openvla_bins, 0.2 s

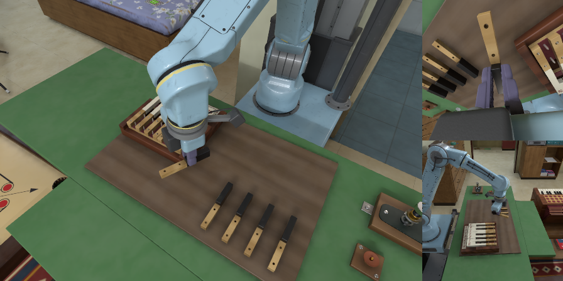R -41 34 521, 0 65 76, -51 -66 56, 11. Camera 520, 1 -65 -76

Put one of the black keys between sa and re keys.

126 100 144 130 115 112 2
